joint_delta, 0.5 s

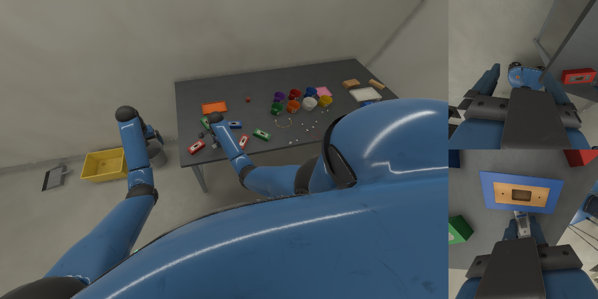R joints -5 18 83 0 -101 86, 543 -179 12, 0 0 -100, -99 -15 0, 29. L joints -6 32 82 0 -114 6, 604 160 125, 0 0 -100, 0 -100 0, 94. Torso joints 730. Camera 90 -26 788, 45 -19 -87, -40 -92 0

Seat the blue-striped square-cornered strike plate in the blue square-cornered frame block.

R501502493500504499494 L500502497500501500500
